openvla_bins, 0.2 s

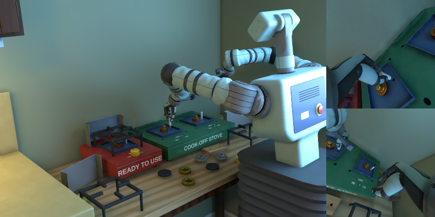R 274 -79 1828, 4 96 28, -34 -26 90, 13, tips 13 21 104, 13 58 105, 5 36 62. L 35 56 1895, 2 95 31, 64 23 -74, 1, tips 13 -31 104, 13 -51 105, 5 -38 53. Base. Camera 724, -4 -96 -28

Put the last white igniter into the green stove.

128 128 128 128 128 128 43 128 128 128 128 128 128 128 128 128 129 132 129 131 127 130 0 128 128 128 128 128 128 128 128 128 128 128 128
